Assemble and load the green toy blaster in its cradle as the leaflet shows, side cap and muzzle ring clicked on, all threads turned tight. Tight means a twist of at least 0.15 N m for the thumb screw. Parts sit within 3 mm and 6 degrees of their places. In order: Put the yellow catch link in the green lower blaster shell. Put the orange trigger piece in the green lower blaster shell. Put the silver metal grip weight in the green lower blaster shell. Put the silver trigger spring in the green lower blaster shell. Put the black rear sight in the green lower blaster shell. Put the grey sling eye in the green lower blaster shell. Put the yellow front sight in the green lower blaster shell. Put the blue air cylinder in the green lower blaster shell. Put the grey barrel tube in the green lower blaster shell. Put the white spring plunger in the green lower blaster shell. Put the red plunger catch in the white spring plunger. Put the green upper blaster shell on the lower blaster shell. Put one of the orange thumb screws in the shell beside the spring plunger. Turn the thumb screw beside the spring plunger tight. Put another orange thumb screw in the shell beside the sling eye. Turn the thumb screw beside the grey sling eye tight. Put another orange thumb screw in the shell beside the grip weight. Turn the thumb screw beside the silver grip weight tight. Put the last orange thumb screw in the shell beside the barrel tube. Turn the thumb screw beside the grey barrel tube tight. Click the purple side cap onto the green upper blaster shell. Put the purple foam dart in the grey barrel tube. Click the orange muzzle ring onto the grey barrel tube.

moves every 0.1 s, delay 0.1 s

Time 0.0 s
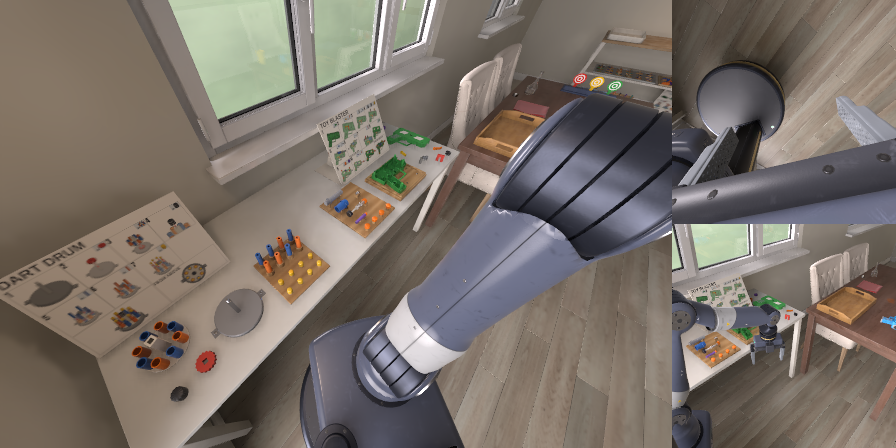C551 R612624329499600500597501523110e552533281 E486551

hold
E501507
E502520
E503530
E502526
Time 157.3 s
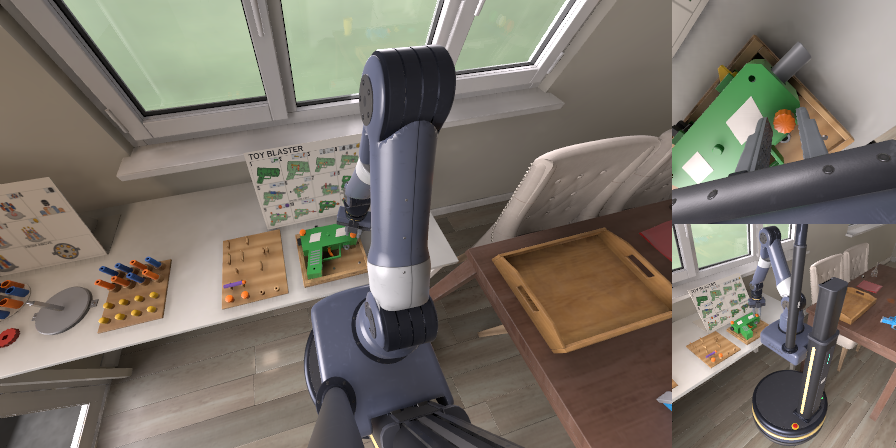C558 R519681344500600500599500486029e524542317 E487558

R501499500500440500500
R501500499500441499500
R500500500500441499500
R500500500500441500500
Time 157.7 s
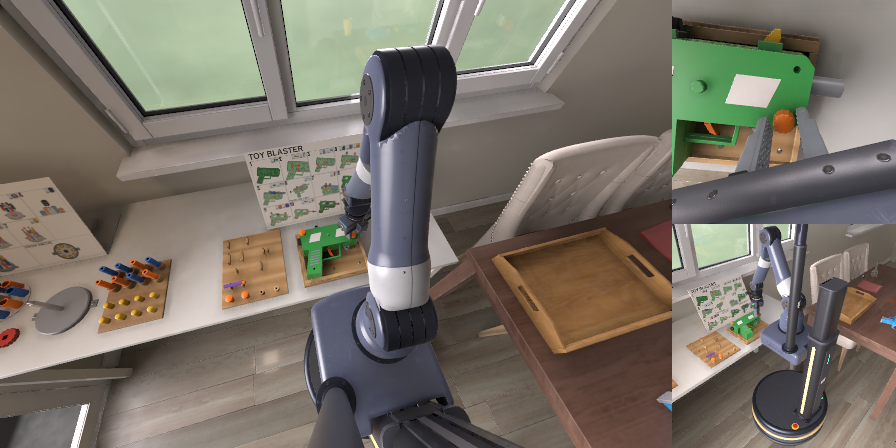C558 R519681344500600500573500569029e525542316 E487558

R501500499500440500500
R501500499500440500500
R500499500500440500500
R500499500501440499500
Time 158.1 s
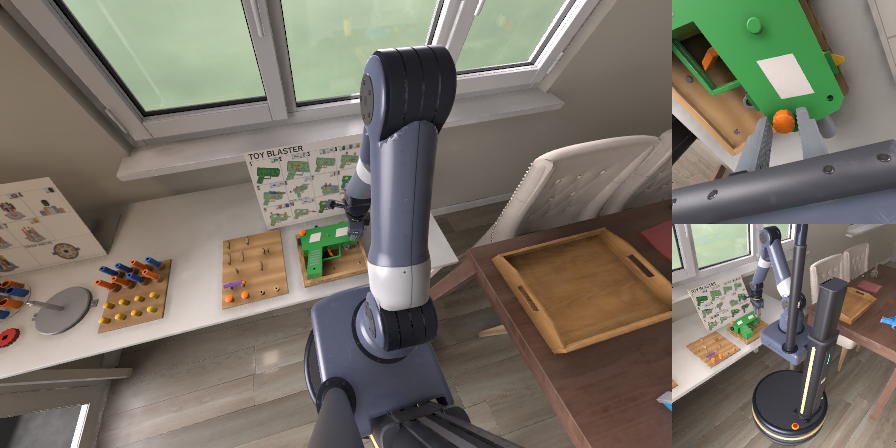C558 R519681344500600499492500600029e525542317 E487558

R501499500501440499500
R501500499500440500500
R500500500500440500500
R500500500500444500483
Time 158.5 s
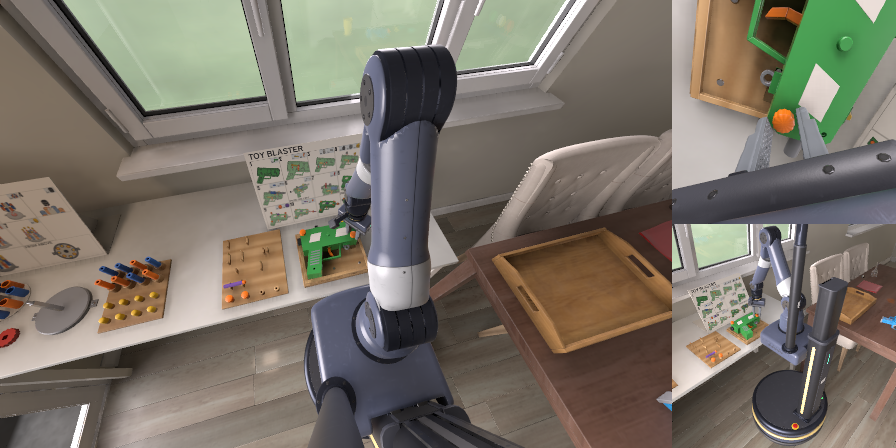C558 R519681344500600500417500556029e525542316 E487558

R500499499500465500500
R501499499500487500500
hold
hold
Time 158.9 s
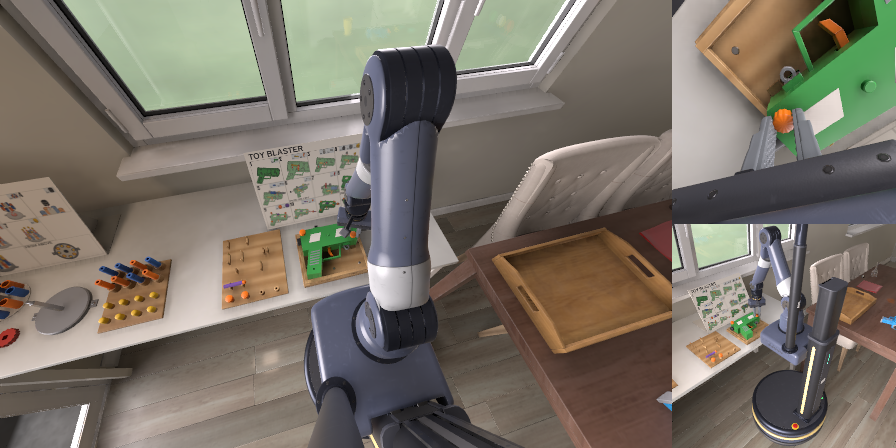C558 R519681344500600500401500516021e525542316 E487558

hold
R501500500500525500500
R500500500500550500500
R500500500500559500500
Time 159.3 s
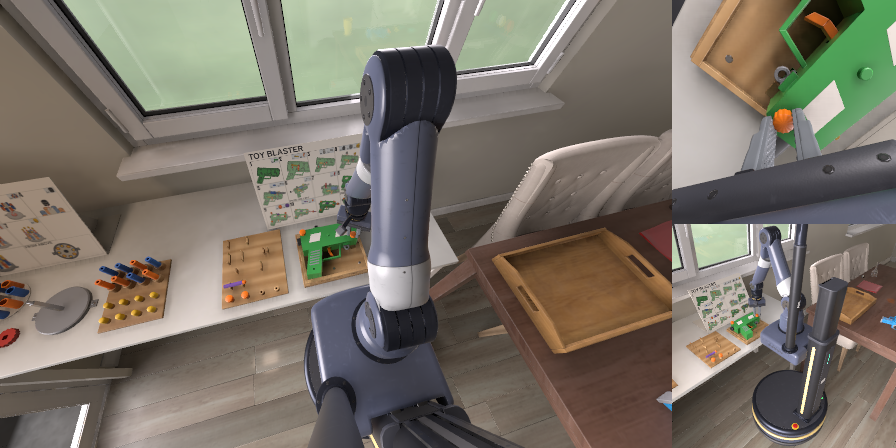C558 R519681344500600500409500541021e525542317 E487558

R500500499500559500500
R500500499500559501500
R500500500500559501500
R501500500500560501500
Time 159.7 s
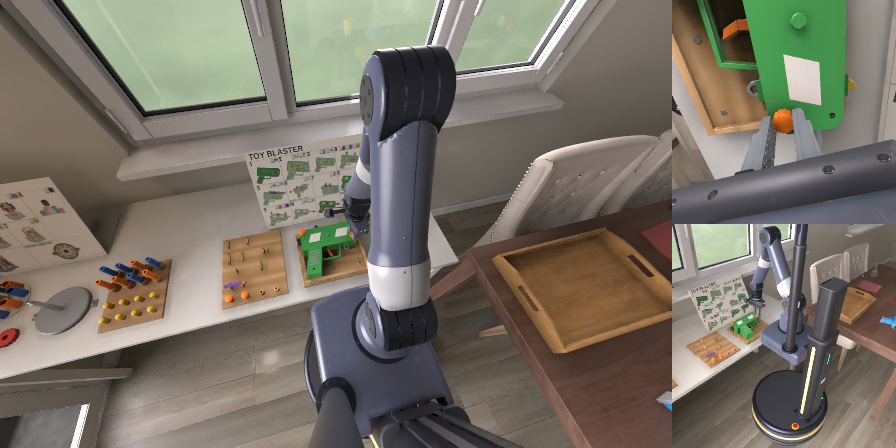C558 R519681344500600500475500597021e525542317 E487558

R501500500500560500500
R500499500500560500500
R500499500500560501500
R500500499500560501500
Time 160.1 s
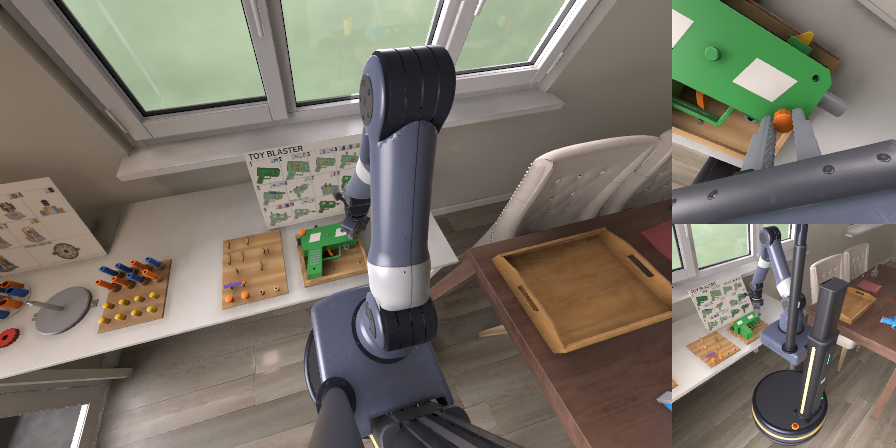C558 R519681344500600500559500581021e524542317 E487558

R500500499500561501500
R500499499500561501500
R500499500500559501500
R501499500500559501500
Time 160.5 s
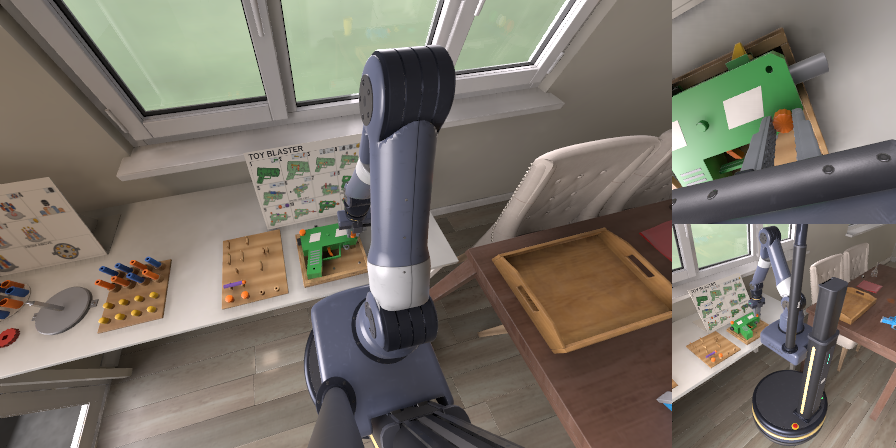C558 R519681344500600500600500502021e524542317 E487558

R501499500500559501500
R500499500500559501500
R500499500501559501500
R500499499501561501500
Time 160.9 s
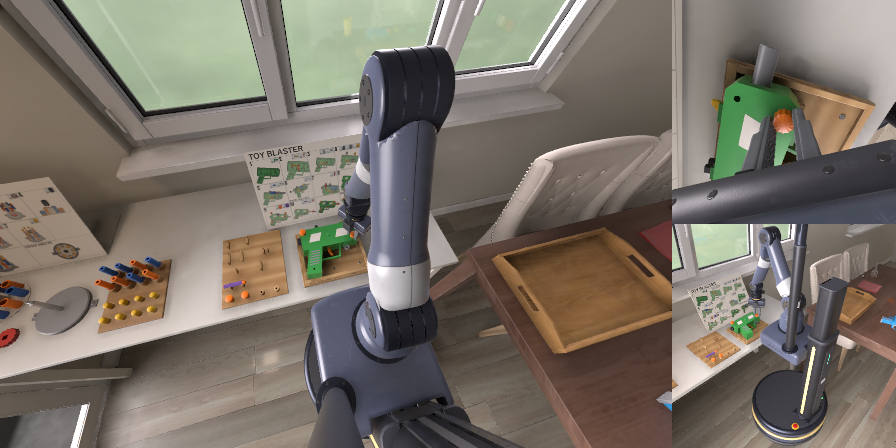C558 R519681344500600499565499424021e525543317 E487558

R500499499501560501500
R500499500500560501500
R500499500500555501510
R501499499500535500508
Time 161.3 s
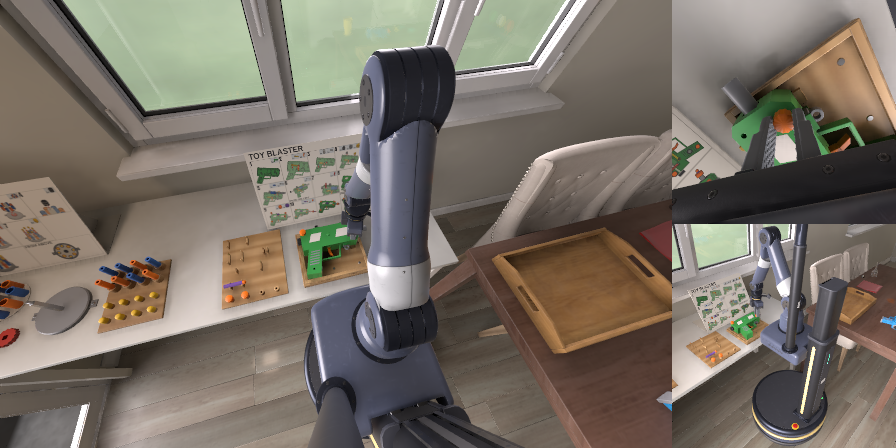C558 R519681344500600500481500402021e525543317 E487558

R501499499500513500500
hold
R500500500500496500500
R500500500500475500500
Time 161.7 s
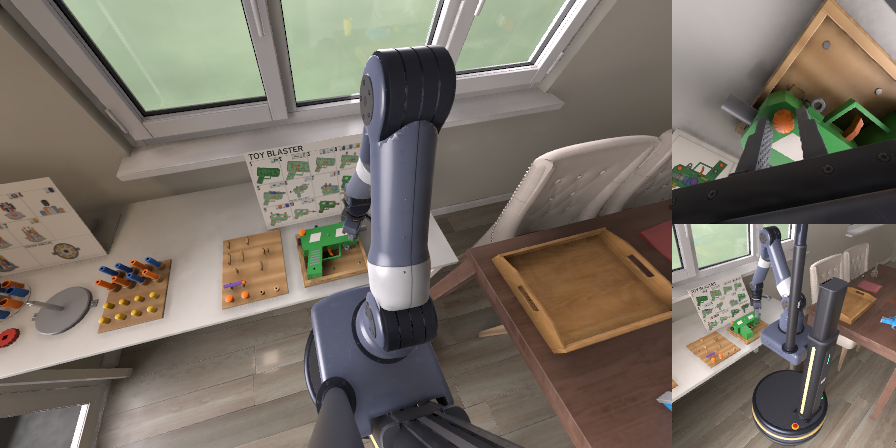C558 R519681344500600500462500408029e525542317 E487558

R500500500500452500500
R501500499500442500500
R501499499500440500500
R500499500500441500500
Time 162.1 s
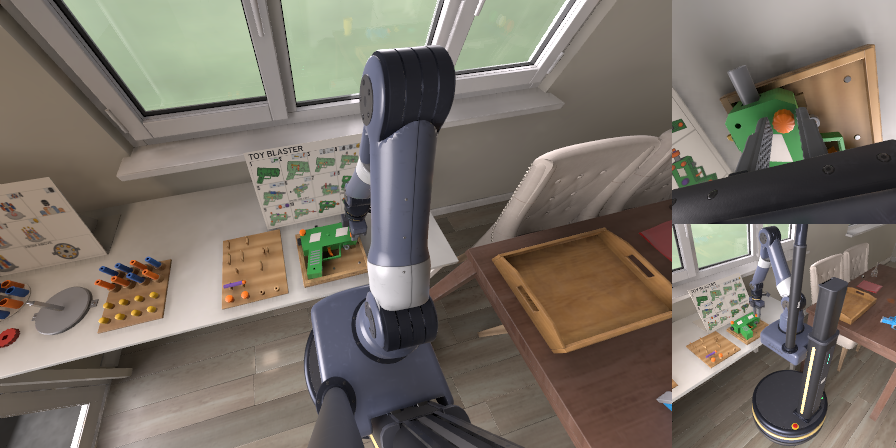C558 R519681344500600500529500404029e525543317 E487558

R500500500501439500500
R500500499501440500500
R501499499500440499500
R501499500500440499500
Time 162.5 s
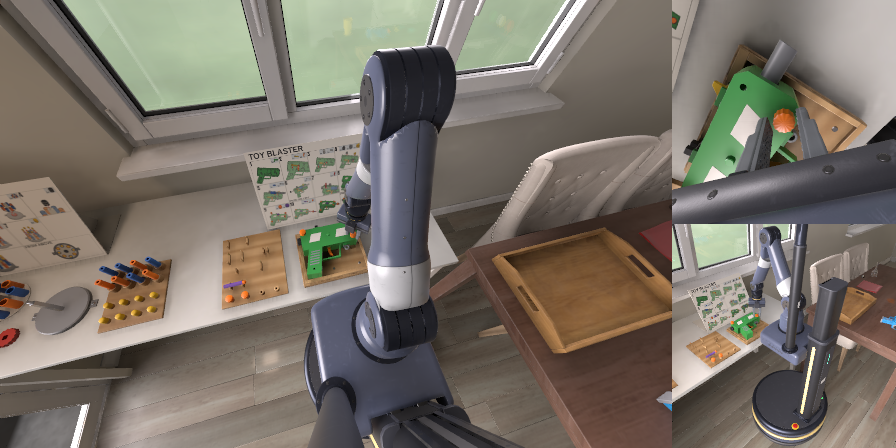C558 R519681344499600500593501464029e525543317 E487558

R500500500500441500500
R500500500500441500500
R501500500500440499500
R501500499500440499500
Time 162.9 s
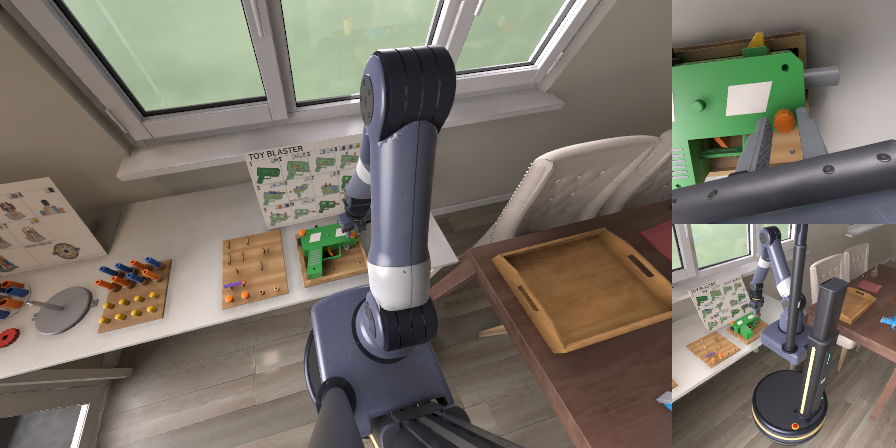C558 R519681344500600500586500551029e525543317 E487558

R500500499500440500500
R500499499500441500500
R501499500501441500500
R501499500501440499500
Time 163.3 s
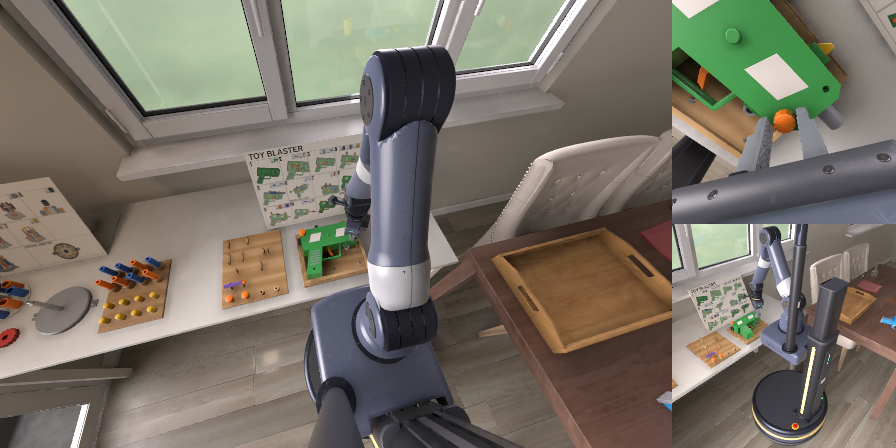C558 R519681344500600500514500599029e525543317 E487558

R500500500500440499500
R500500499500440499500
R500500499500439500500
R500499500500440500500
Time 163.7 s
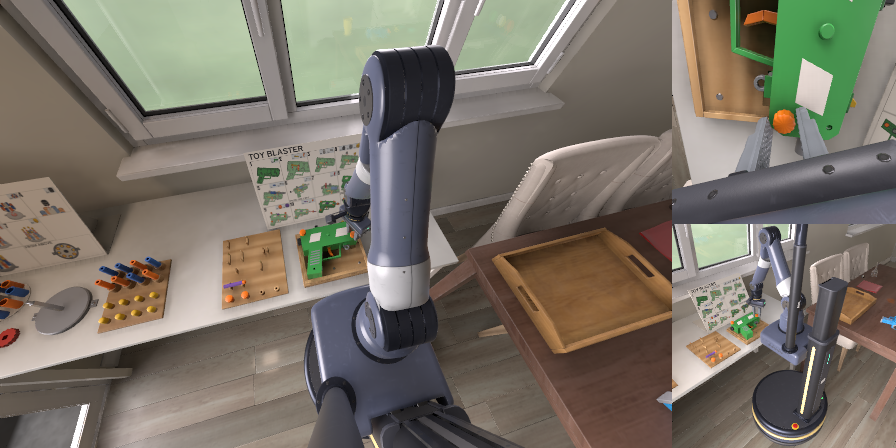C558 R519681344500600500431500573029e524543317 E487558

R501499500500444500483
R501500500500465500500
R501500499500488500500
hold
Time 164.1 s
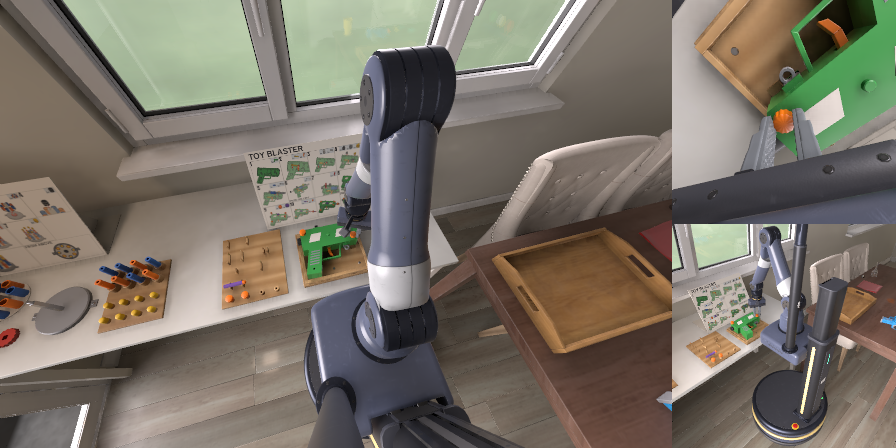C558 R519681344500600500401500516021e525543317 E487558

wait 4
R500500499
hold
hold
hold
R500500499500525500500
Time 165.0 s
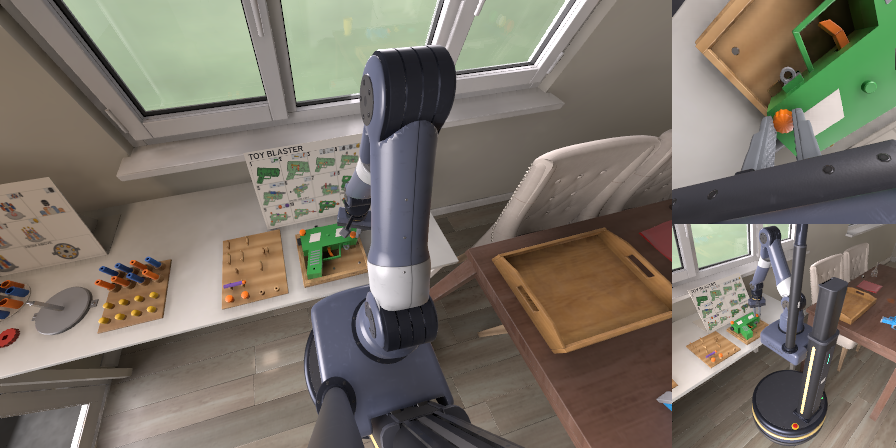C558 R519681344500600500401500516020e525542317 E487558

R500500499500550500500
R500500500500558500500
R500500500500559501500
R500500499500560501500
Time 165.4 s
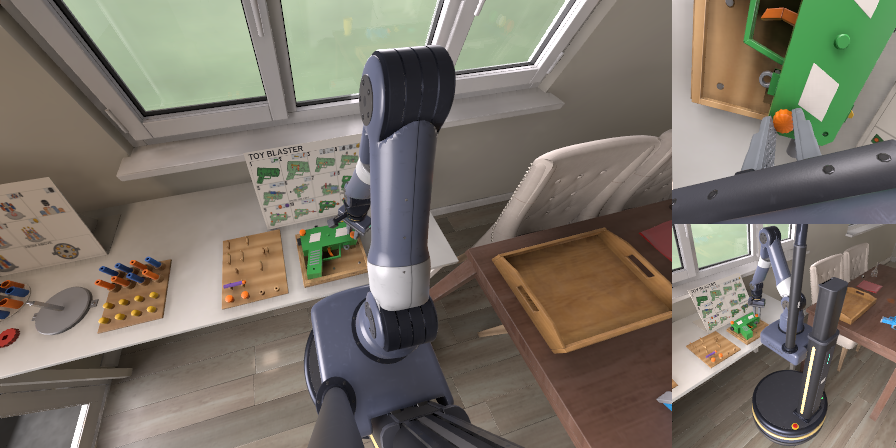C558 R519681344500600500444500583020e525542317 E487558

R500500499500559501500
R500500499500560501500
R501500499500560501500
R501500499500560500500
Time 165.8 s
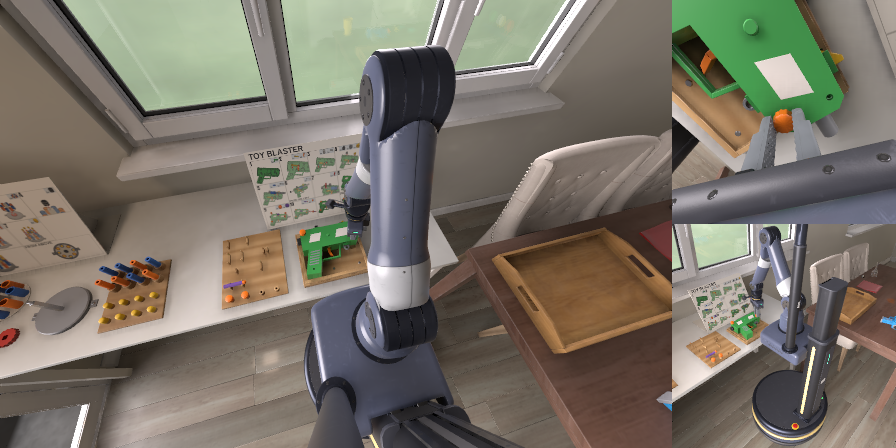C558 R519681344500600500519500598020e525543317 E487558

R500500499500559500500
R500500499500560501500
R500500499500559501500
R500500499500559501500
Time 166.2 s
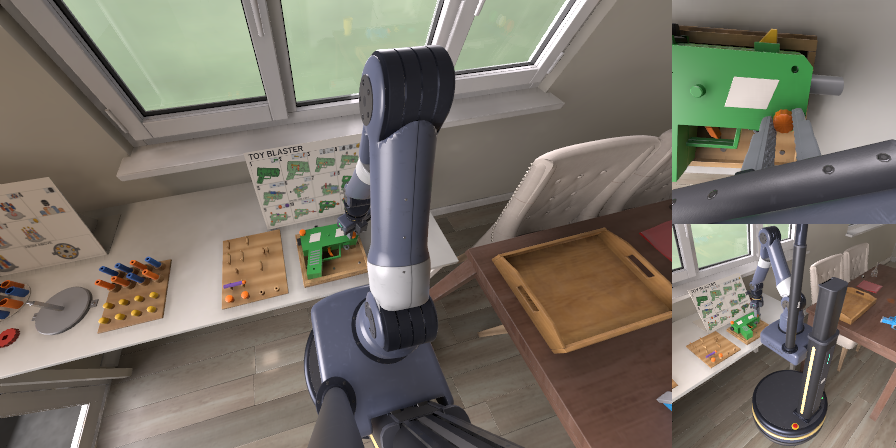C558 R519681344500600500588500547020e524543317 E487558

R500500499500560501500
R500500499500559501500
R500500499500559501500
R500500499500559501500
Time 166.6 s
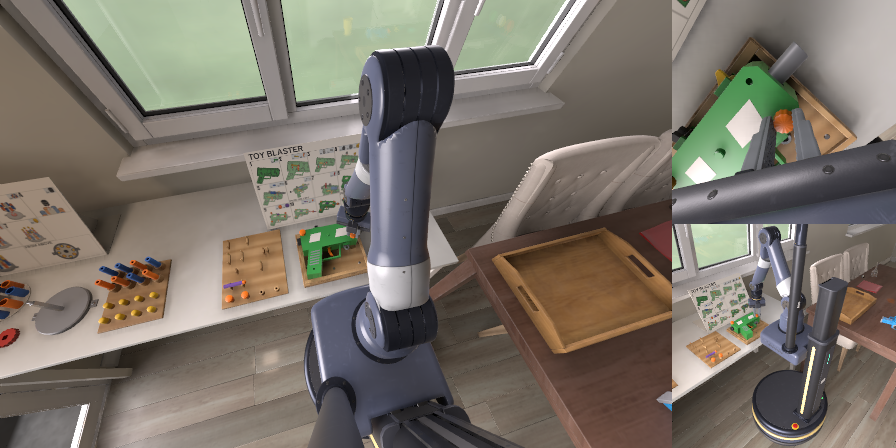C558 R519681344501600500592499460020e524543317 E487558

R500500499500560501500
R500500499501559501500
R500500499501559501500
R500500499501560501500
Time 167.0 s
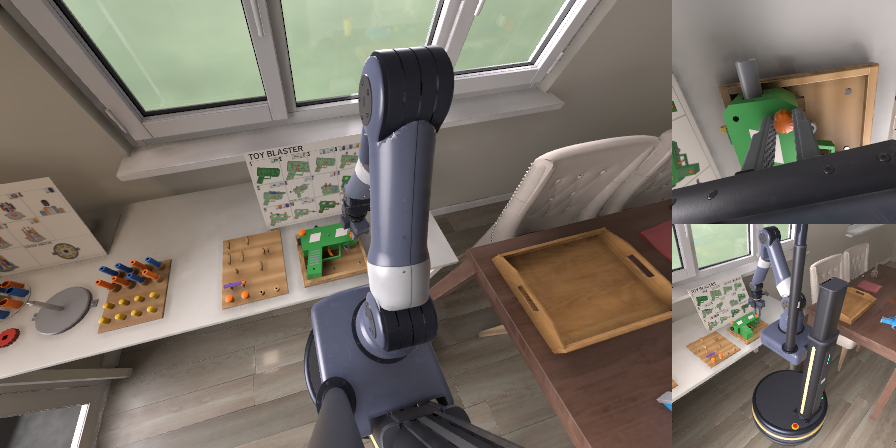C558 R519681344501600500527500404021e524543317 E487558

R500500499500556501500
R500500499500535501500
hold
R501500499500503500500
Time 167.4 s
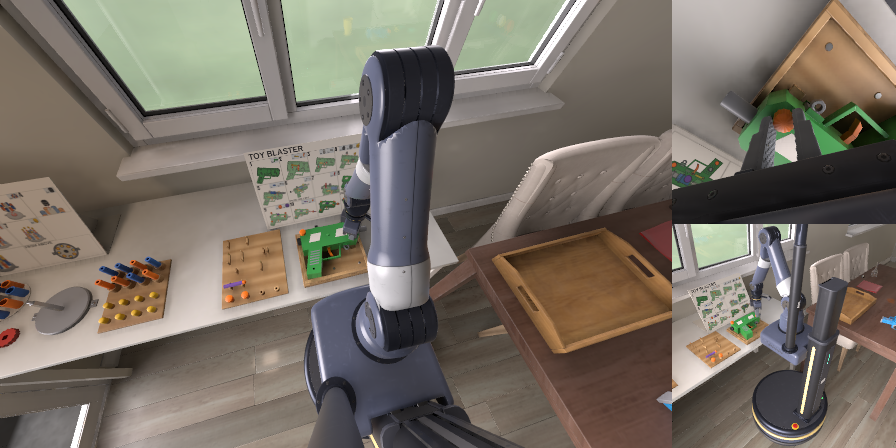C558 R519682344500600500464500407021e524543317 E487558

hold
hold
R501500499500500500510
R501500499500500500508
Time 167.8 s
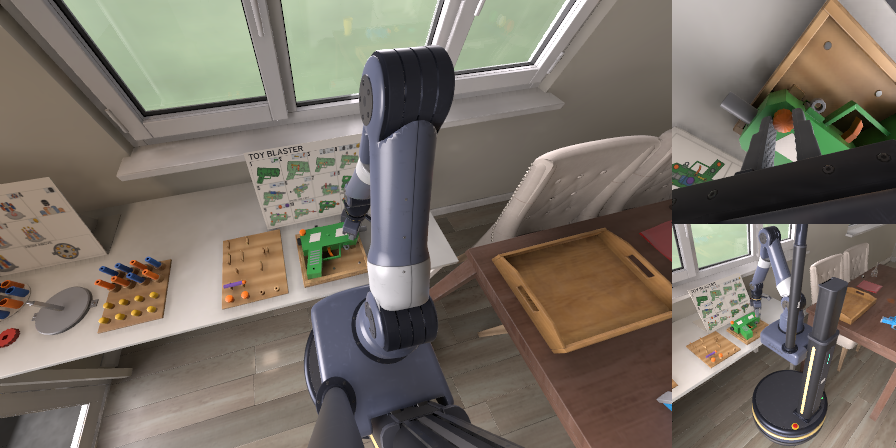C558 R519682344500600500463500407022e525543317 E487558

hold
hold
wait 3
R500491500
R500482500500497500507
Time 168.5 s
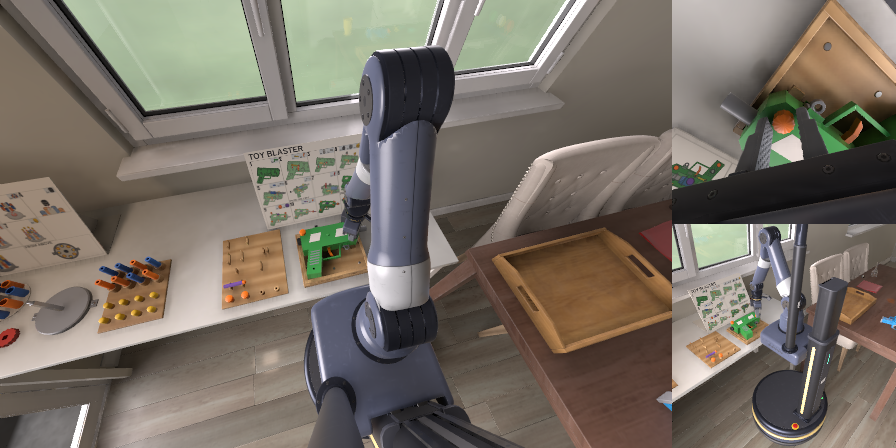C558 R519681344500600500463500407029e525543317 E487558

R500483499500480500500
R496488497500462500500
R479493488500455500500
R461496478500453500500
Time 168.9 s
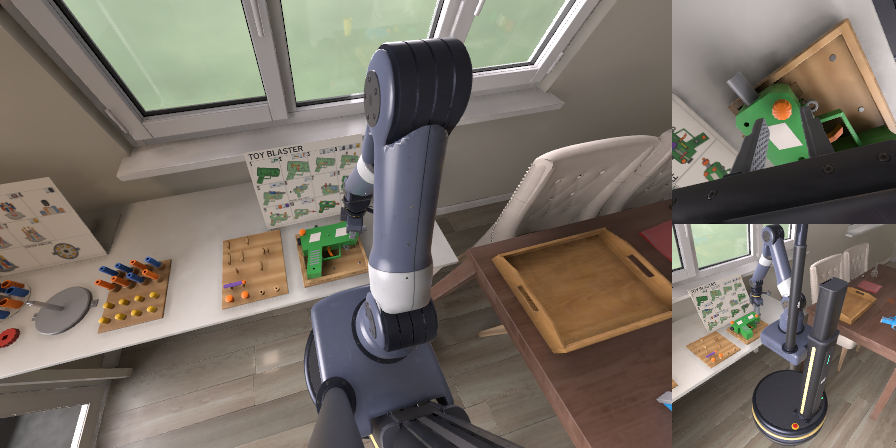C558 R517675343500600500500500400036e525539311 E487558

R450499472500452500500
R448500471500453500500
R447500470500452500500
R446499470500451501500
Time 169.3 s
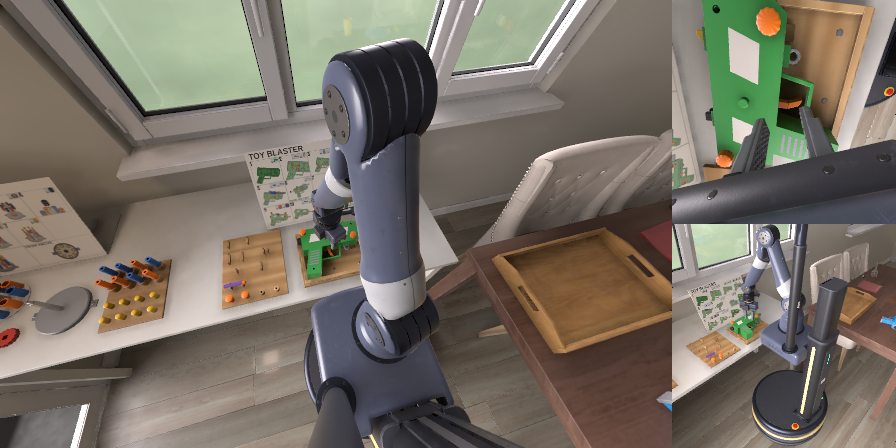C558 R496674332501600500566500425036e514538304 E487558

R446499470500451501500
R446500470500452500500
R445500470499451500500
R446500470499451501500
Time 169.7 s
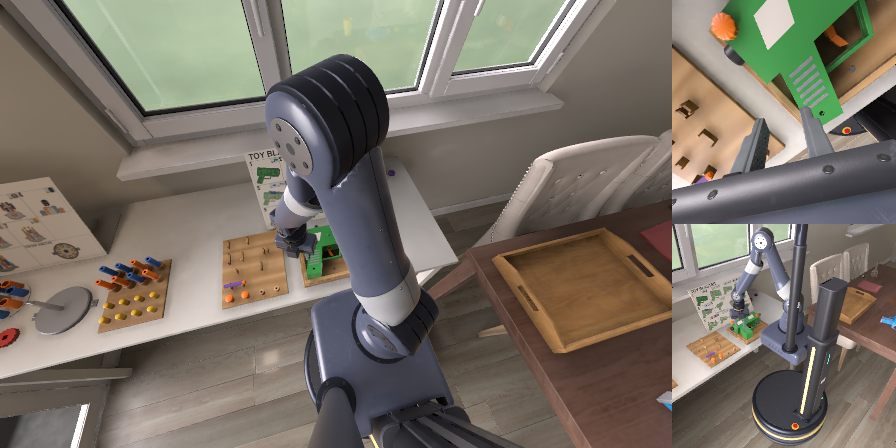C558 R470674318501600501600499497036e498539295 E487558

R446499470499451501500
R446499470500451500500
R447499471500453500500
R447500471499453501500
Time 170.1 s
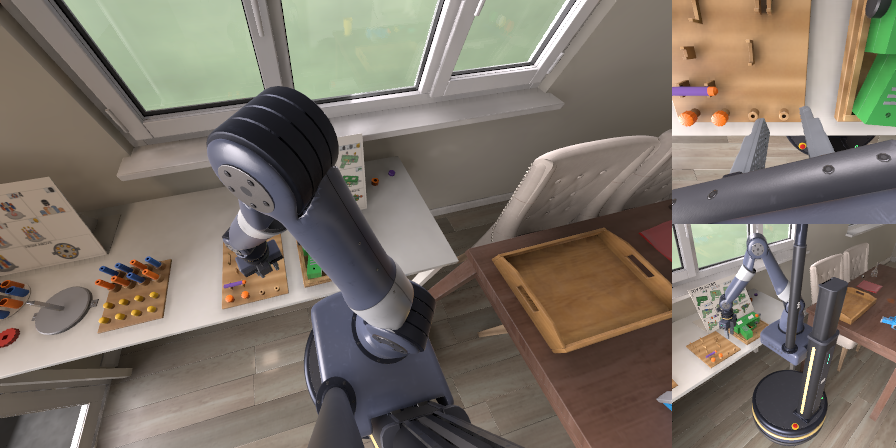C558 R450674306501600501582499558036e490542289 E487558

R446500470499451501500
R449501472500451500500
R464512480500452500500
R479523488500453501500
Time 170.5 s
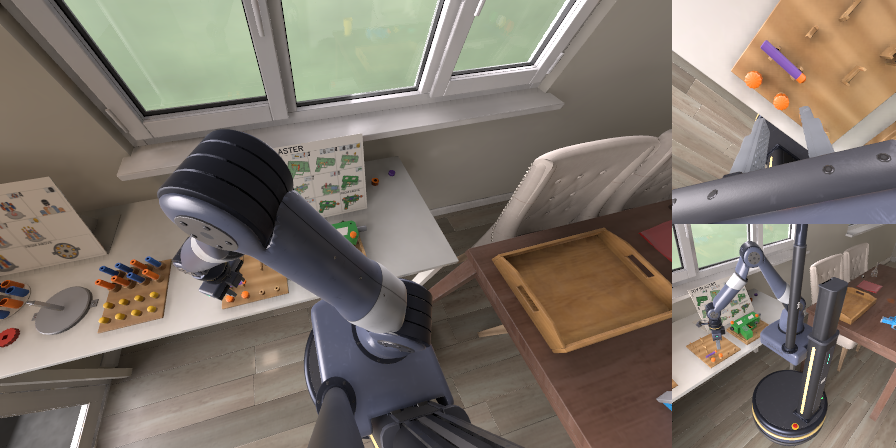C558 R427675295501600500523499597036e479548282 E487558

R492527495500465501500
R498522499500480501500
R500513500500491500500
hold
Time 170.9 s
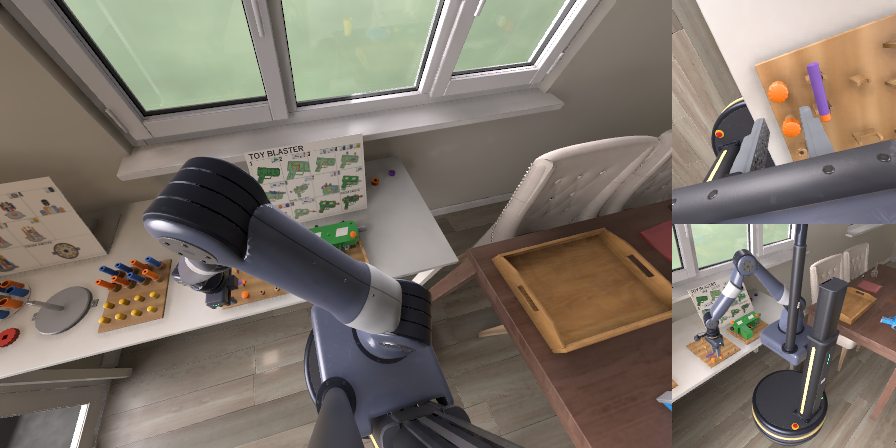C558 R424685292500600500478500598036e470555282 E487558

R501500500
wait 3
R501499501
R501499502
hold
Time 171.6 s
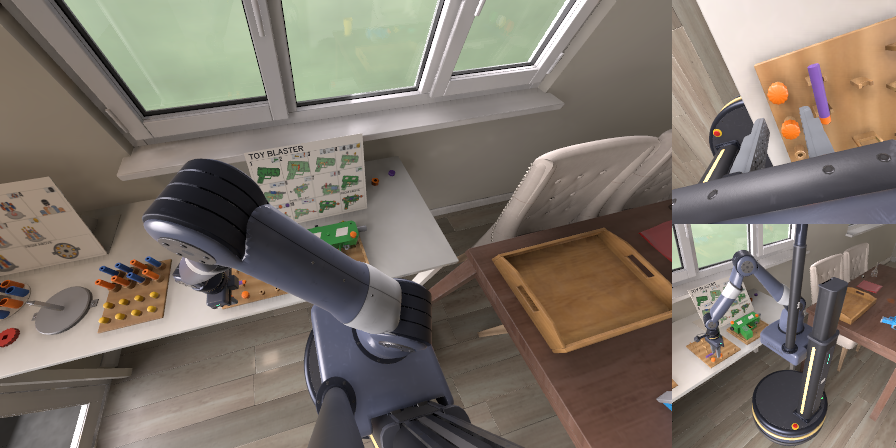C558 R424686293500600500478500597036e469556282 E487558

R501499500
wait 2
R512503502
R521507504
R518512504
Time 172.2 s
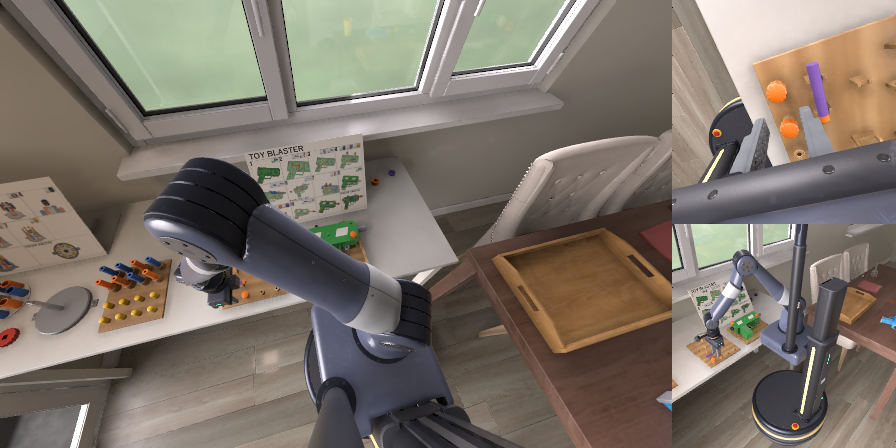C558 R427687293500600500478500597036e470555283 E487558

R509515502
R504511500
hold
hold
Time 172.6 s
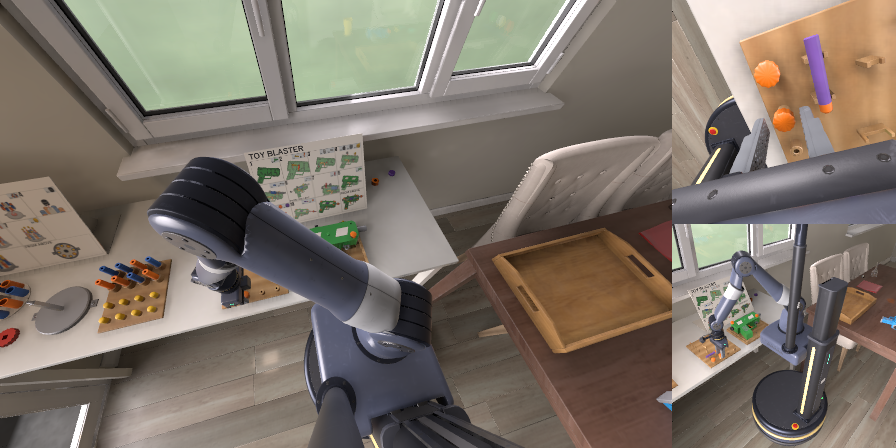C558 R431692294500600500478500597036e469557284 E487558

hold
R500499500500500501476
hold
hold
hold
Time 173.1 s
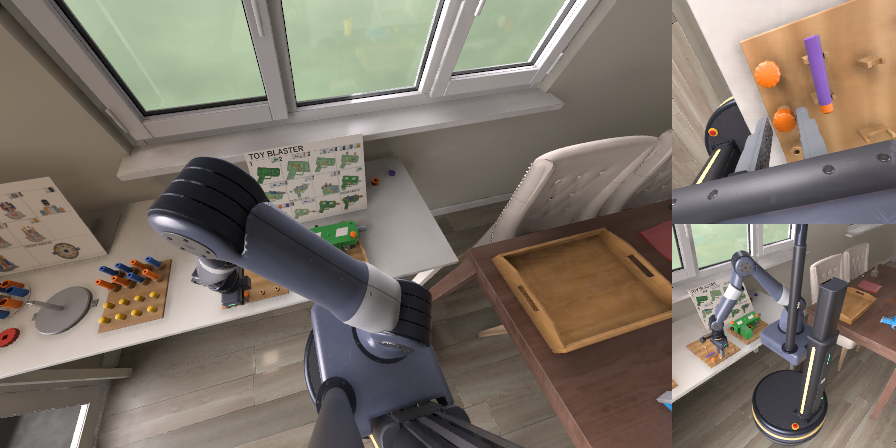C558 R430692294499600500478500597025e469557284 E487558

hold
hold
R501495500
R501485500
R501472500500496500500
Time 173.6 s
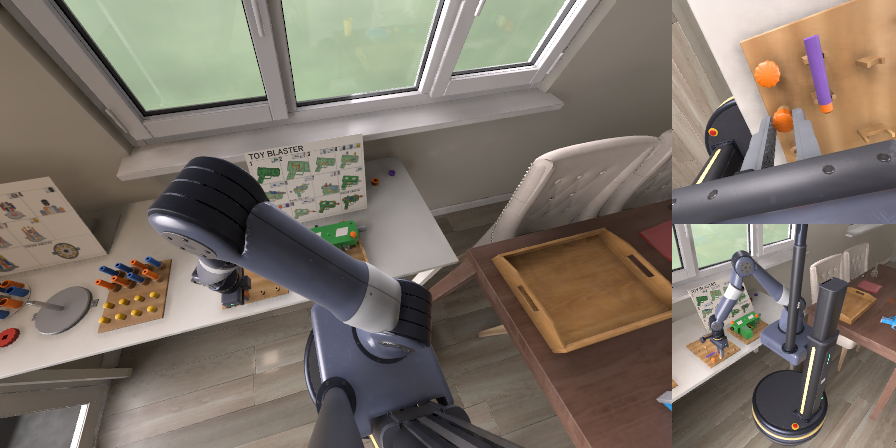C558 R431691294499600500478500597021e469557284 E487558

R501460500500490499500
R511457503500481499500
R527463509500470500500
R543477515500461500500
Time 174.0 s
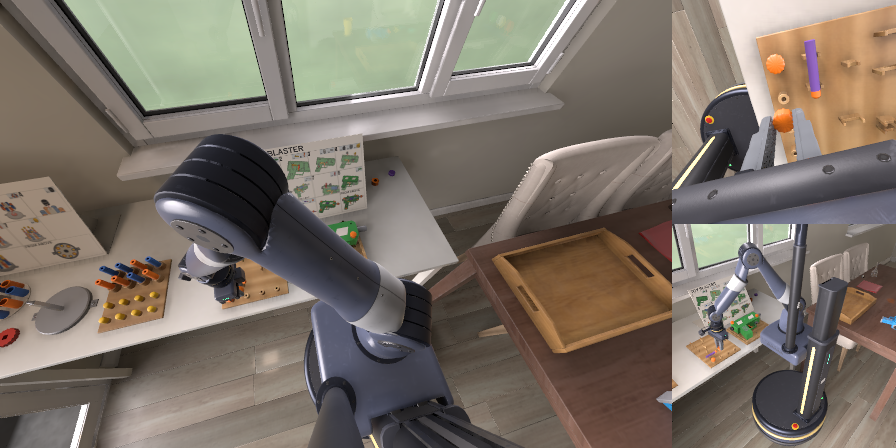C558 R434674295500600500457500590021e483544282 E487558

R552491518501458500500
R557498520501457499500
R560500521501455499500
R557500520501455499500
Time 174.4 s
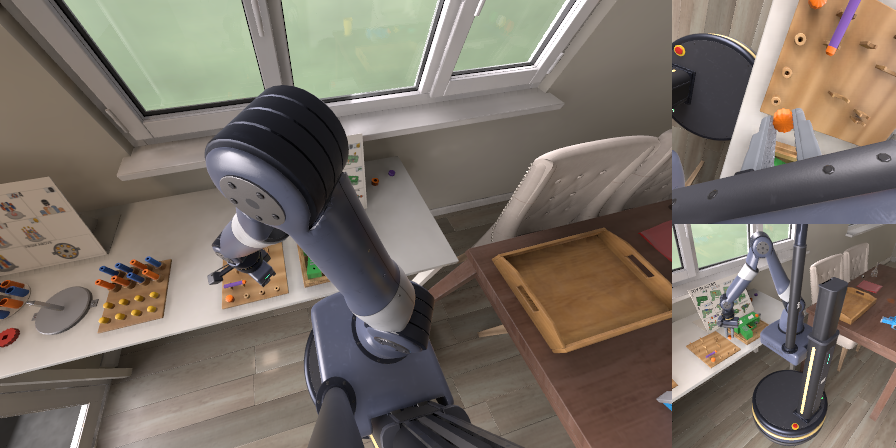C558 R453670302499600500416499554021e494538285 E487558

R554500519501455499500
R549500517501455499500
R544501515501454499500
R533505512501463499500
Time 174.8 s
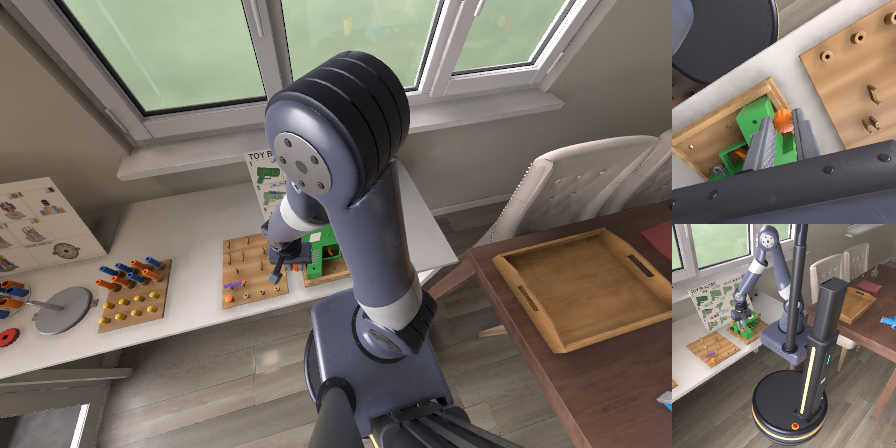C558 R476670310499600500400499490021e505534289 E487558

R517512507501480500500
R507513503500492500500
R502507501
R501502500
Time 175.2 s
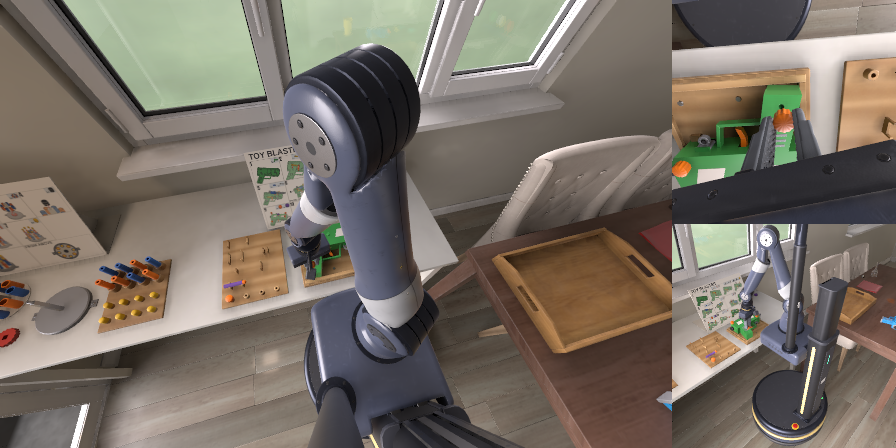C558 R485674313500600500411499455021e506536294 E487558

hold
hold
hold
R501505500
R502510500500501500500
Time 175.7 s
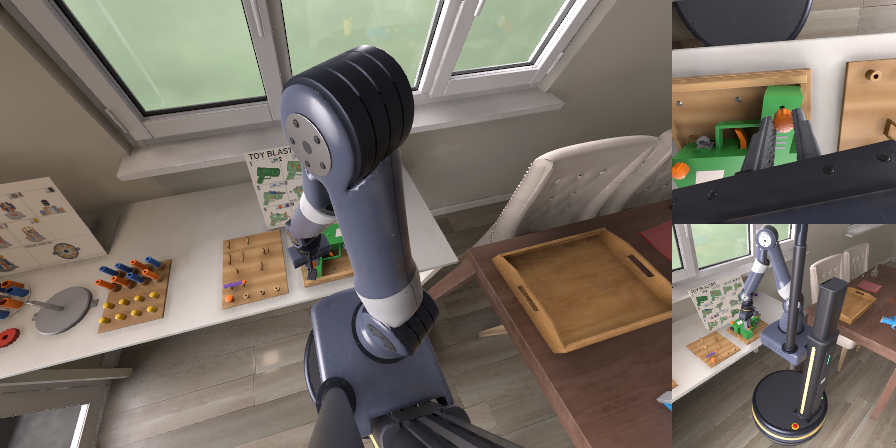C558 R485674313500600500411499455021e506536294 E487558

R502511500
R501508500
R501507500
R500507500
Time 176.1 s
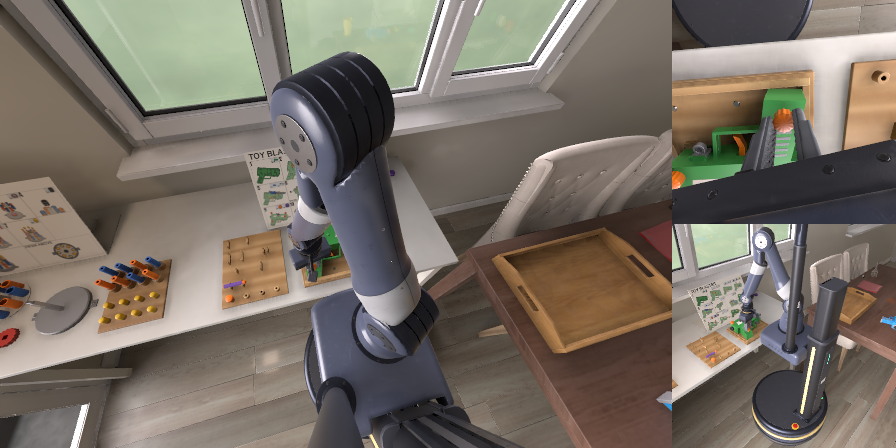C558 R486678313500600500410500456021e503538297 E487558

hold
hold
hold
R500501500500525500500
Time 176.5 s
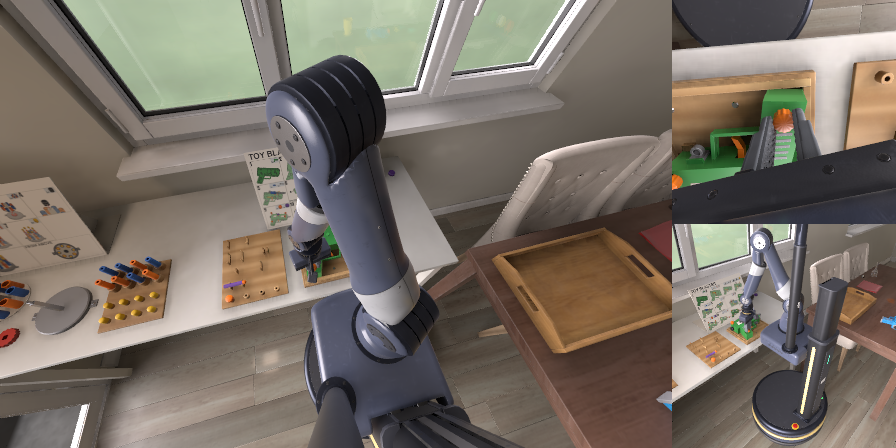C558 R485680313500600500410500456021e501539299 E487558

R500501500500550500500
R500501499500559501500
R500501499500559501500
R500501499499561501500
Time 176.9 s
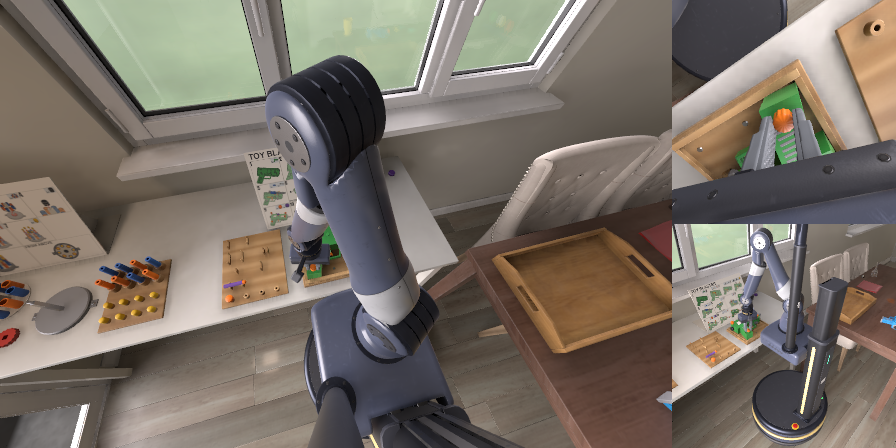C558 R486680313500600500401500512021e501539298 E487558

R500501499499560501500
R500501500499560501500
R500501500500560501500
R500501500500561501500
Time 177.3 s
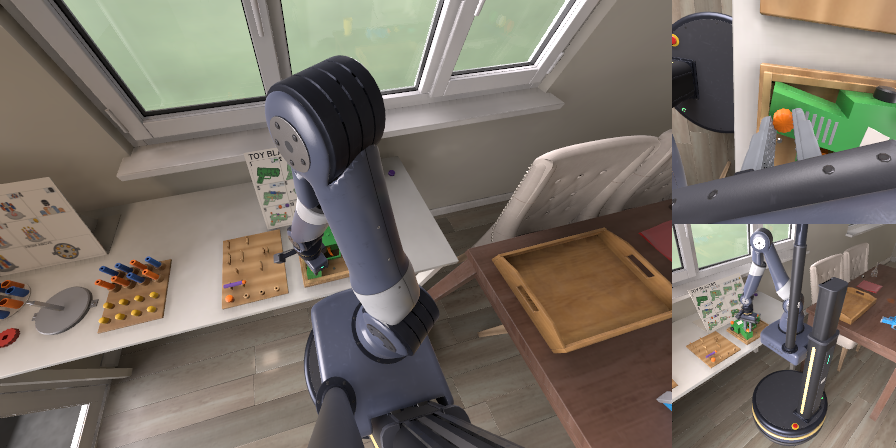C558 R486680313500600500448500585021e501539299 E487558

R500501500500561501500
R500501500500560501500
R500501500500560501500
R500501500500560501500
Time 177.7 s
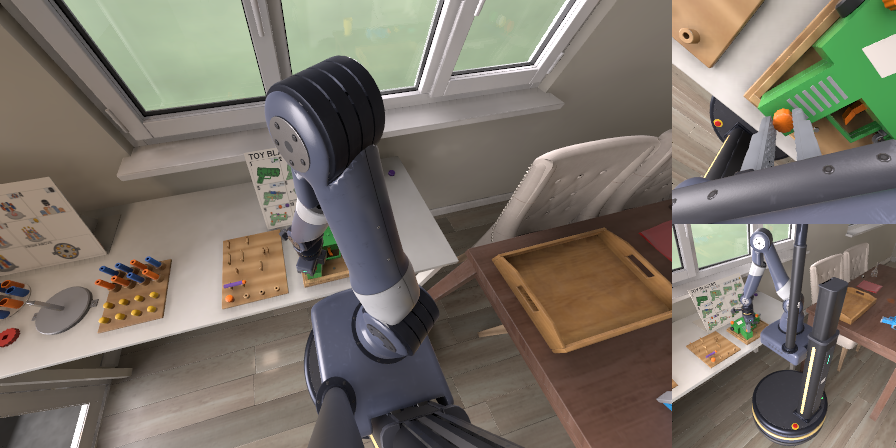C558 R486680313500600500535500593021e501539299 E487558

R500501500500561501500
R500501500500560501500
R500500500500561501500
R500500500500561502500
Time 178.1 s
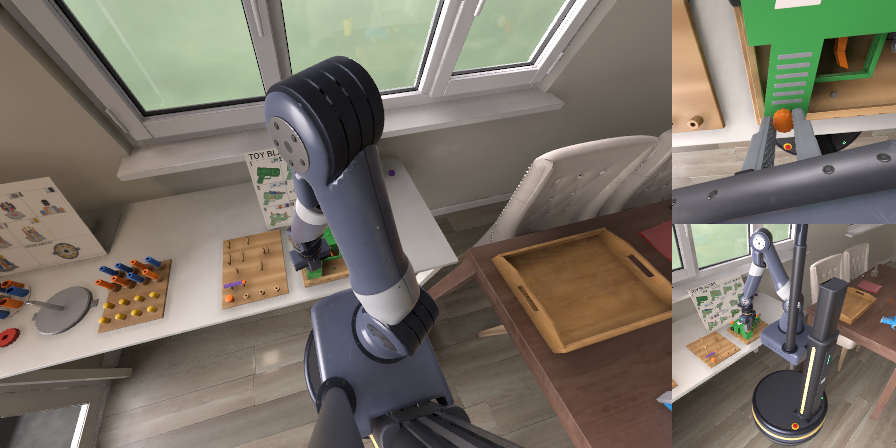C558 R486680313501600500595499532021e501539299 E487558

R500500500500561502500
R500500500500559501500
R500500500500559501500
R500500500500559501500
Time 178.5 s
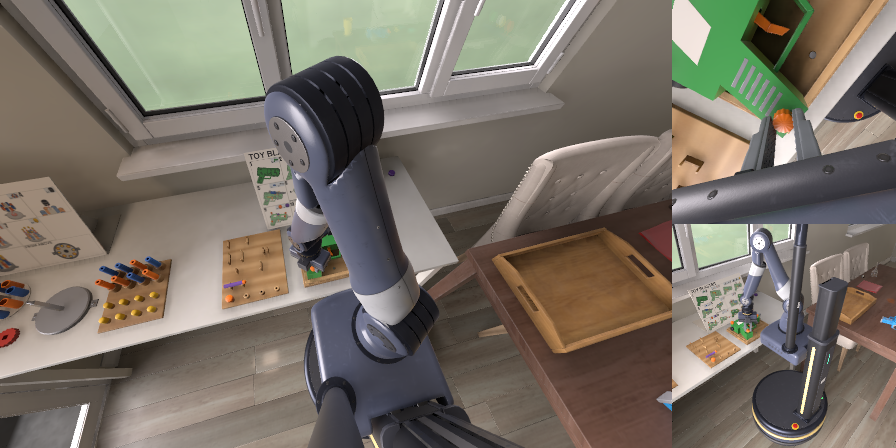C558 R486680313501600500583500444021e501539299 E487558

R501500500500555501510
R501500500500536501508
R501500500500513501500
hold
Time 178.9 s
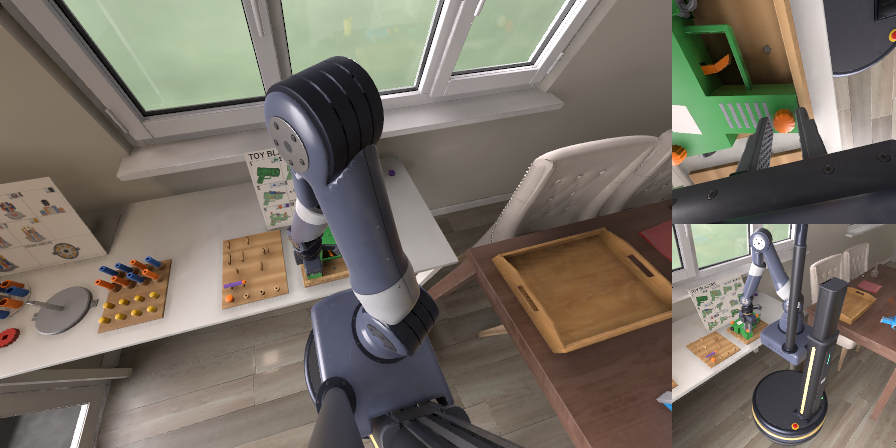C558 R486680313500600500523500403029e501540299 E487558

R500499500500495500500
R500499500500475500500
R501500500500452500500
R501500500501442500500
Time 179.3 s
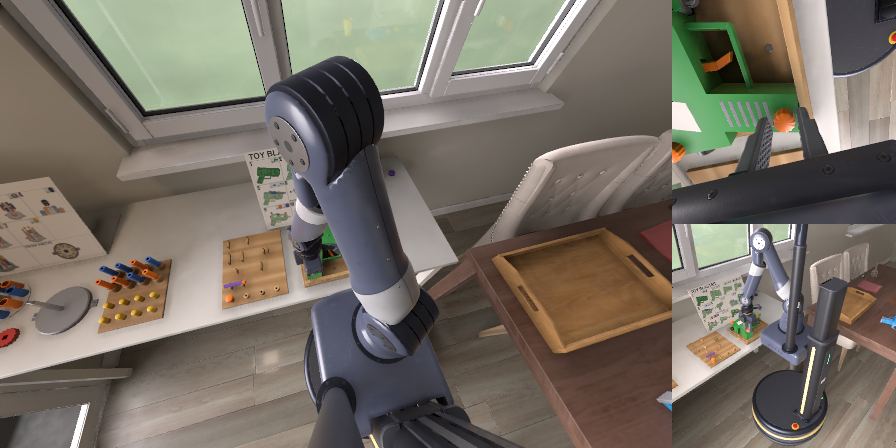C558 R485680313500600500536500407029e501539299 E487558

R501500500501440500500
R501499499500440500500
R501500500500440499500
R500500500500441500500
